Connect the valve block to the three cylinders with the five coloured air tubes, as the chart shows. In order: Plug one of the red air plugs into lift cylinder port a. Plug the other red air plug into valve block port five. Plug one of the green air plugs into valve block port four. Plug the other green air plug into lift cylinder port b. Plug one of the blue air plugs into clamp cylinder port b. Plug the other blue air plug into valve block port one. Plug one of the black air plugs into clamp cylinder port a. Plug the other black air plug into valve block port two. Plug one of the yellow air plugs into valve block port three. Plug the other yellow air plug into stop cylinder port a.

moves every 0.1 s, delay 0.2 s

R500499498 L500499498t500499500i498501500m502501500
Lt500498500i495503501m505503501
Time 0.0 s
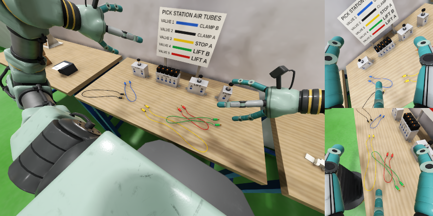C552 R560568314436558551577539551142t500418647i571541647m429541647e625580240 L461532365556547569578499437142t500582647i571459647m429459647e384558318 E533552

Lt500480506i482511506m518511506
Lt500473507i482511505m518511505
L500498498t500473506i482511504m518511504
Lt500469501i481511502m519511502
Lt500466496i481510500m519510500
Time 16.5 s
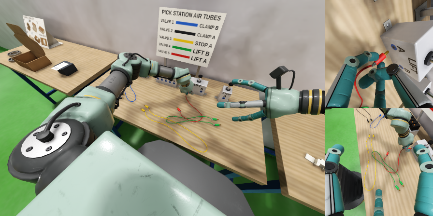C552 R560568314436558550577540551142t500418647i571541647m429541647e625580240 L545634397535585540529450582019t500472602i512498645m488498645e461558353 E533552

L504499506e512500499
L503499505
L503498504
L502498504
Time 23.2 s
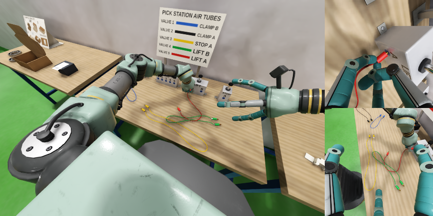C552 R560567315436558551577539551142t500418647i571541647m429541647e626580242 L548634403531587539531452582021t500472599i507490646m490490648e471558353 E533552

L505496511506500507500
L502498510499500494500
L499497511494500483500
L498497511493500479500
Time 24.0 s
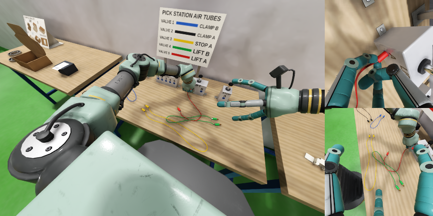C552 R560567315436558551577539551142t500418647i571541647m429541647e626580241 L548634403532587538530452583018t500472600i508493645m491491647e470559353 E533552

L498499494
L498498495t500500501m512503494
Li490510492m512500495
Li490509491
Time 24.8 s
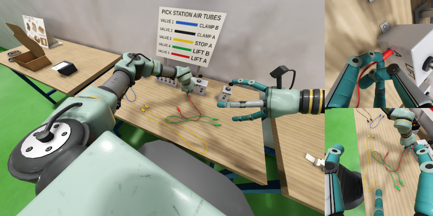C552 R560567314436558550577540551142t500418647i571541647m429541647e625579240 L546635400534586539529451582015t500472602i509506642m492499646e465558352 E533552

Li507495500m492496500
Li507494500
Li507493500m492496499
Lt500500501i506491503m496496500
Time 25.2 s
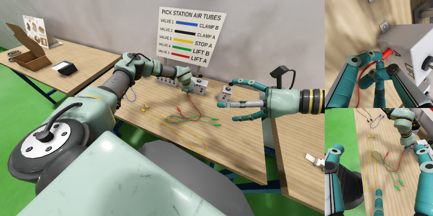C552 R560567314436558550577540551142t500418647i571541647m429541647e625579240 L547634400535585539529451582021t500472600i513503643m487496646e465558352 E533552

Lt500500502i503492504m498496501
Li500493503m501497501
Li498496502m501498501
Lt500500501
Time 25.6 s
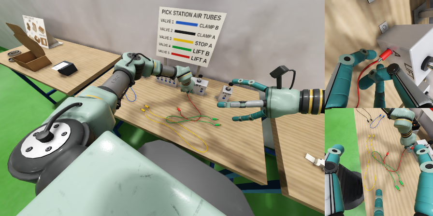C552 R560567314436558550577540551142t500418647i571541647m429541647e625579240 L547634400535585539529451582030t500472601i519494645m482492646e465558352 E533552

hold
hold
L497493492501498500500
L494487485502494501500
L489481473502488502500
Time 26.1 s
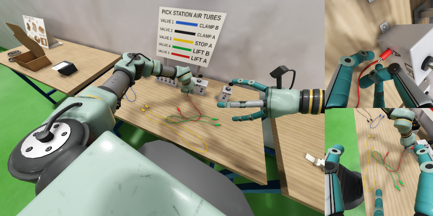C552 R560567314436558550577540551142t500418647i571541647m429541647e625579240 L547634400535585539529451582029t500472602i517491647m483491647e465557352 E533552

L486479464502483503500
L484481458502480504500
L483484457502479504500
L484490458502478504500
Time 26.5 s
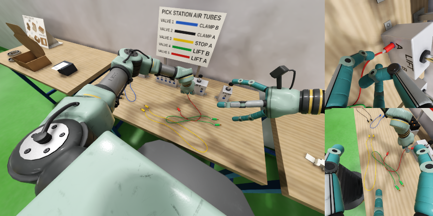C552 R560567314436558550577540551142t500418647i571541647m429541647e625579240 L543629391527585545518450584029t500472603i517491647m483491647e462551353 E533552

L484494459502478504500
L485497460501478504500e526490497
L485500461501478504500
L486503463501478504500
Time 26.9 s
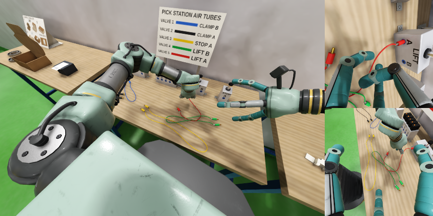C552 R560567314436558550577540551142t500418647i571541647m429541647e625579240 L537626378511585552499448585029t500472603i517491647m483491647e467547353 E533552

L486506465501478504500
L487510469500478504500
L487515472500478504500
L489518479499481504500
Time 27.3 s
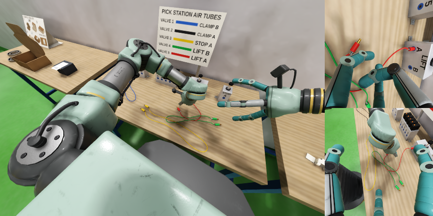C552 R560567314436558550577540551142t500418647i571541647m429541647e625579240 L532627366494584554479447582029t500472602i517491647m483491647e476546351 E533552

L491519485500484504500
L494517493499488503500
L496514497500492502500
L498507500500496501500
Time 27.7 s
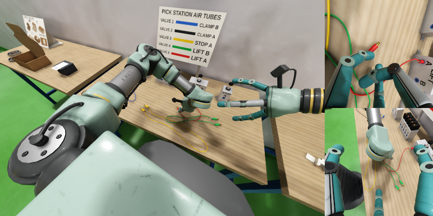C552 R560567314436558550577540551142t500418647i571541647m429541647e625579240 L529632359480584551466446577029t500472603i517491647m483491647e482550350 E533552

L498503500
hold
hold
hold
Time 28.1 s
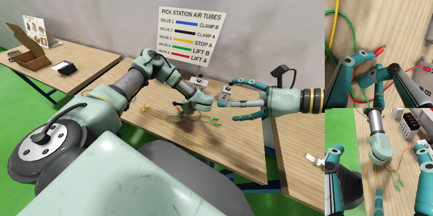C552 R560567314436558550577540551142t500418647i571541647m429541647e625579240 L528636358475584549461445574029t500472602i517491647m483491647e484553349 E533552

hold
hold
hold
L499498500
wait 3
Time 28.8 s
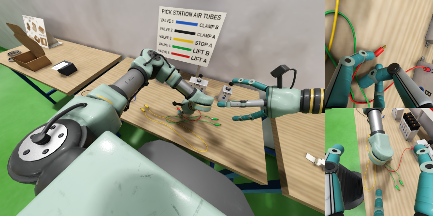C552 R560567314436558550577540551142t500418647i571541647m429541647e625579240 L528636358475584549461445574029t500472602i517491647m483491647e484553349 E533552

L497503503500499500500
L496507506499499500500
L494511509
L493512510
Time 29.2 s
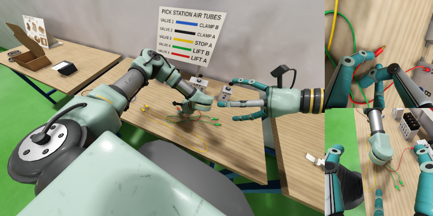C552 R560567314436558550577540551142t500418647i571541647m429541647e625579240 L528637360475584548461445574029t500472603i517491647m483491647e483554349 E533552

L494512508
L495511506
L497508503
L498506501
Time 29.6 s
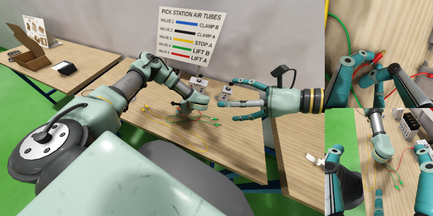C552 R560567314436558550577540551142t500418647i571541647m429541647e625579240 L526641362474584548461446574029t500472603i517491647m483491647e481557349 E533552

L498505500i499498501m500498501
Li499495501m500496502
Li499492502m499494503
Li500489502m499491503
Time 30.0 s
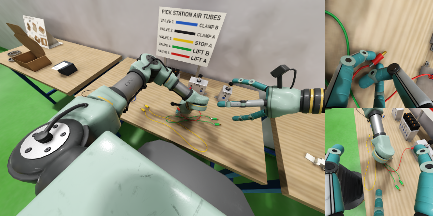C552 R560567314436558551577540551142t500418647i571541647m429541647e625579241 L526642363475584548461446574026t500472603i516494646m484493646e481558350 E533552

Li500486503m497488504
Li488497500m510499500
Li485501497m514503497
Li487502496m513503496
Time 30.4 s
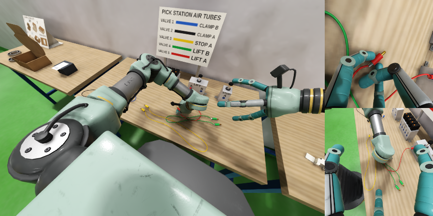C552 R560567314436558550577540551142t500418647i571541647m429541647e625579241 L526642364475584548460446574026t500472603i515492647m485492647e481557350 E533552

Li493498498m509499497
Li493496499m508496498
Li494495499m507495499
Lt500500499
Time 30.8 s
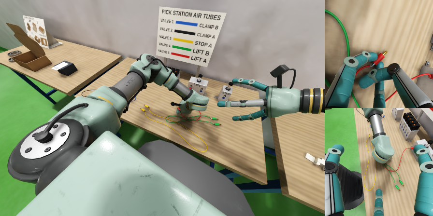C552 R560567314436558550577540551142t500418647i571541647m429541647e625579241 L526642363475584548461446574020t500472603i512495646m488495646e481558350 E533552

Lt500500498i495495499m506495499
Lt500500499i495495500
Lm505495500
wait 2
Lt500500501i484507491m516507490
hold
Lt500500499
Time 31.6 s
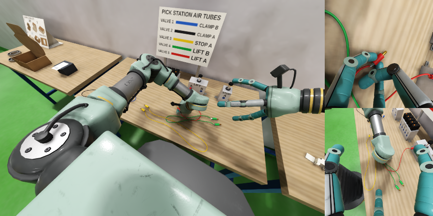C552 R560567314436558550577540551142t500418647i571541647m429541647e625579241 L526642363475584548461446574021t500472602i512495646m488495646e481558350 E533552

Lt500500498i485502493m516502493
Li485500493
hold
hold
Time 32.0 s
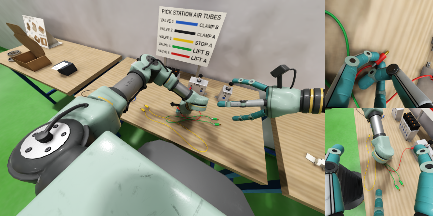C552 R560567314436558550577540551142t500418647i571541647m429541647e625579240 L526643363475584548461446574019t500472600i512499645m488499645e481558349 E533552

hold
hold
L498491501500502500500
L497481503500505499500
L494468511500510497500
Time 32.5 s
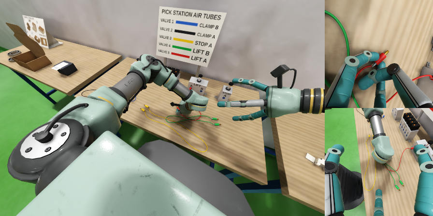C552 R560567314436558550577540551142t500418647i571541647m429541647e625579241 L526643363475584548461446575019t500472600i512499645m488499645e481558349 E533552

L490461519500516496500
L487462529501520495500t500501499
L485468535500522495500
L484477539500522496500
